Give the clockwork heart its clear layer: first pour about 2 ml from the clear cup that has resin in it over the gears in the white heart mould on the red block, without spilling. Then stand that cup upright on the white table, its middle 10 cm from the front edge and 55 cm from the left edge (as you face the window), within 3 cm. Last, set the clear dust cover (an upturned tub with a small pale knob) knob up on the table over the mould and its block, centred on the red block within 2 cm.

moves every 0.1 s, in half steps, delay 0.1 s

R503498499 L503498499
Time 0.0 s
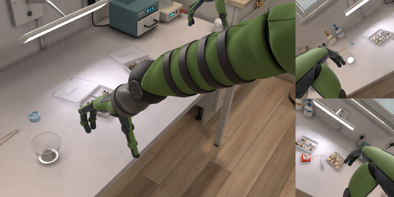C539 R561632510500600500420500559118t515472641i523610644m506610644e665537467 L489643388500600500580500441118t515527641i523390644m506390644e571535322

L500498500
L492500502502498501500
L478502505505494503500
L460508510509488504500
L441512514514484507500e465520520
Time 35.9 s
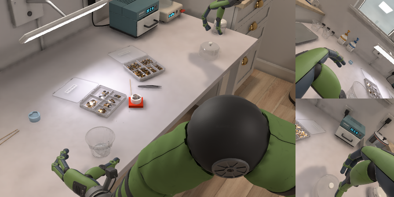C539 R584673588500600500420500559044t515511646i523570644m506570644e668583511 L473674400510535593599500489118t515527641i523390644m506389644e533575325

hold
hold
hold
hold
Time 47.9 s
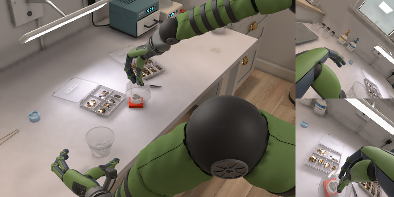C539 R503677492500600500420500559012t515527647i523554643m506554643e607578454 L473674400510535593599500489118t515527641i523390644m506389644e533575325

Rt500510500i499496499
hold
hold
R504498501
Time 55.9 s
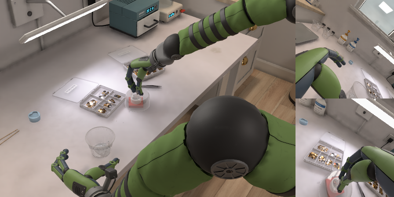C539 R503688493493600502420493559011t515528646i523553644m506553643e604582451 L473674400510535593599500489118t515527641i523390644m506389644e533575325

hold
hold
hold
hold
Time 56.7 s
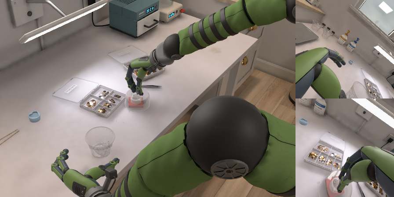C539 R503688493493600502420493559011t515528646i523553644m506553643e604582451 L473674400510535593599500489118t515527641i523390644m506389644e533575325

hold
hold
hold
hold
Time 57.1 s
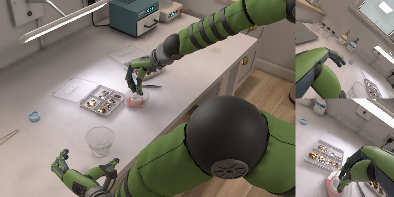C539 R503688493493600502420493559011t515528646i523553644m506553643e604582451 L473674400510535593599500489118t515527641i523390644m506389644e533575325

hold
hold
hold
hold
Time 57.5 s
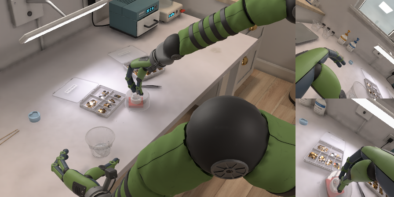C539 R503688493493600502420493559011t515528646i523553644m506553643e604582451 L473674400510535593599500489118t515527641i523390644m506389644e533575325

hold
hold
hold
hold
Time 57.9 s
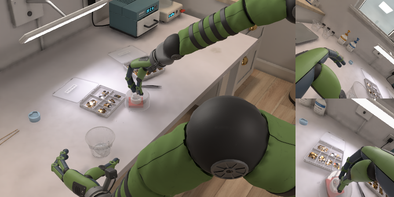C539 R503688493493600502420493559011t515528646i523553644m506553643e604582451 L473674400510535593599500489118t515527641i523390644m506389644e533575325

hold
hold
hold
hold
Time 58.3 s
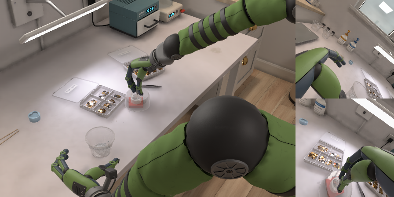C539 R503688493493600502420493559011t515528646i523553644m506553643e604582451 L473674400510535593599500489118t515527641i523390644m506389644e533575325

hold
Rt500508500i500497499m500495498
Rt500502500i500499500m500499500
Rt500499500i500501500m500501500
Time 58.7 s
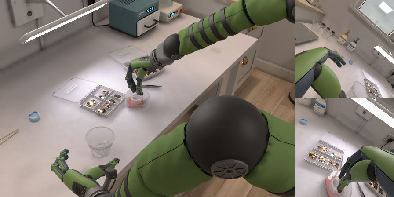C539 R503688493493600502420493559011t515527646i523553644m506554644e604582451 L473674400510535593599500489118t515527641i523390644m506389644e533575325

Rt500499500i500502500m500502500
Rt500498500i500502500m500502500
Rt500497500i500503500m500503500
Rt500492500i500507500m500507500
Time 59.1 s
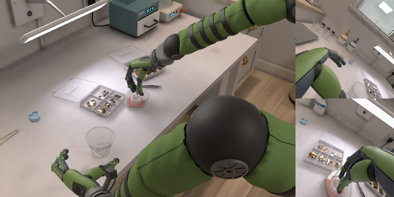C539 R503688493493600502420493559015t515525646i523556644m505556644e604582451 L473674400510535593599500489118t515527641i523390644m506389644e533575325

Rt500485500i500513500m500513500
Rt500479499i500516500m500516500
Rt500474497i500517500m500516500
Rt501472495i500517500m501517500
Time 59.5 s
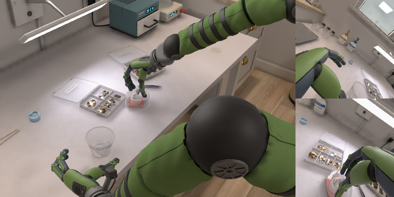C539 R503688493493600502420493559048t515508646i523571644m506571644e604582451 L473674400510535593599500489118t515527641i523390644m506389644e533575325

Rt501474493i500515500m501515500
Rt500492498
Rt500505501m500505500
Rt499510503
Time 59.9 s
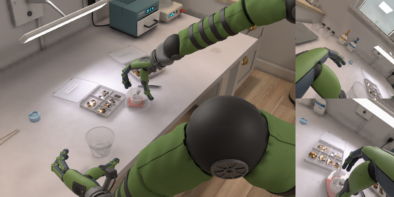C539 R503688493493600502420494559089t515484641i523588644m506588644e604582451 L473674400510535593599500489118t515527641i523390644m506389644e533575325

hold
hold
R503496499t500501500
R503488499
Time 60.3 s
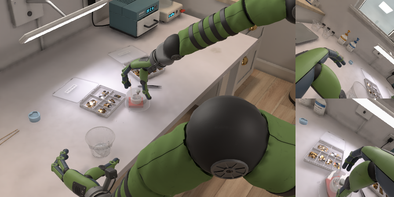C539 R503688493493600502420493559081t515492644i523588644m506589644e604582451 L473674400510535593599500489118t515527641i523390644m506389644e533575325

R503468499
R509444501
R528418504
R553404506
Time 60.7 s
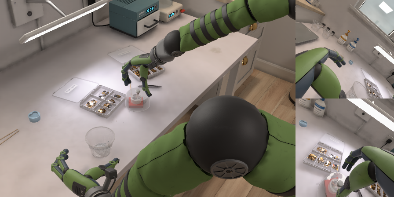C539 R503683493493600502420493559081t515493643i523588644m506589644e605580451 L473674400510535593599500489118t515527641i523390644m506389644e533575325

R583400511
R606406514
R617412514
R614422515
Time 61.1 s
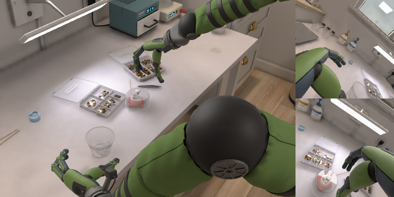C539 R517667496493600502420493559081t515493643i523588644m506589644e617561451 L473674400510534593599500489118t515527641i523390644m506389644e533575325

R596436510
R573454509
R544472505
hold
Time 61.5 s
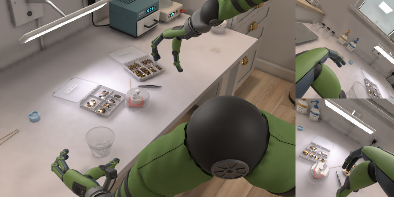C539 R529659497492600502420493559081t515493643i523588644m506589644e626551450 L473674400510534593599500489118t515527641i523390644m506389644e533575325

hold
hold
hold
hold
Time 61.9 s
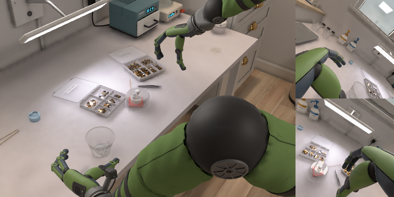C539 R531658497493600502420493559081t515493643i523588644m506589644e628550451 L473674400510535593599500489118t515527641i523390644m506389644e533575325

hold
hold
hold
hold
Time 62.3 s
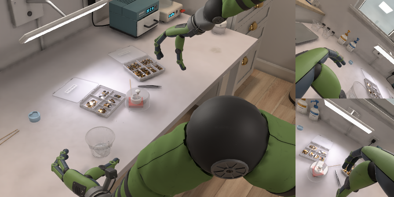C539 R531658497493600502420493559081t515493643i523588644m506589644e628550451 L473674400510535593599500489118t515527641i523390644m506389644e533575325

hold
hold
hold
hold
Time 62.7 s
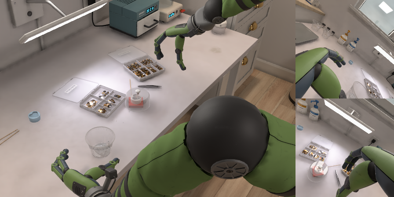C539 R531658497493600502420493559081t515493643i523588644m506589644e628550451 L473674400510535593599500489118t515527641i523390644m506389644e533575325

hold
hold
hold
hold
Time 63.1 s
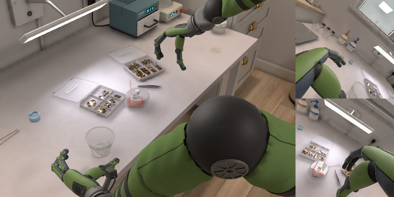C539 R531658497493600502420493559081t515493643i523588644m506589644e628550451 L473674400510535593599500489118t515527641i523390644m506389644e533575325

hold
hold
hold
hold
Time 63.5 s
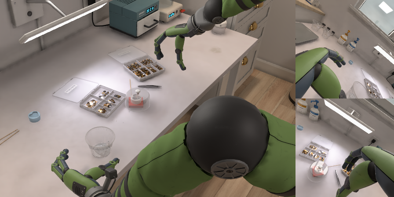C539 R531658497493600502420493559081t515493643i523588644m506589644e628550451 L473674400510535593599500489118t515527641i523390644m506389644e533575325

hold
hold
hold
hold
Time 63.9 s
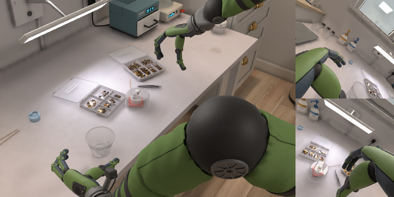C539 R531658497493600502420493559081t515493643i523588644m506589644e628550451 L473674400510535593599500489118t515527641i523390644m506389644e533575325

hold
hold
hold
hold
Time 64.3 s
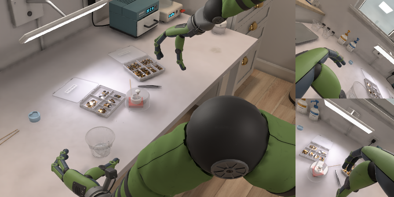C539 R531658497493600502420493559081t515493643i523588644m506589644e628550451 L473674400510535593599500489118t515527641i523390644m506389644e533575325

hold
hold
hold
hold
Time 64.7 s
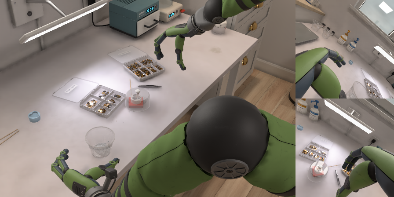C539 R531658497493600502420493559081t515493643i523588644m506589644e628550451 L473674400510535593599500489118t515527641i523390644m506389644e533575325

hold
hold
hold
hold
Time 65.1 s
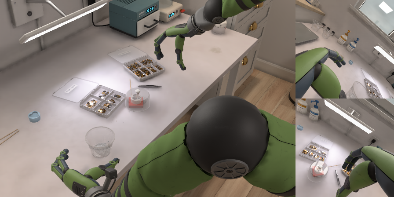C539 R531658497493600502420493559081t515493643i523588644m506589644e628550451 L473674400510535593599500489118t515527641i523390644m506389644e533575325

hold
hold
hold
hold
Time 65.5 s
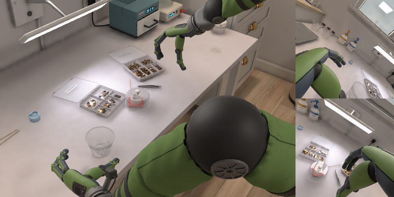C539 R531658497493600502420493559081t515493643i523588644m506589644e628550451 L473674400510535593599500489118t515527641i523390644m506389644e533575325

done
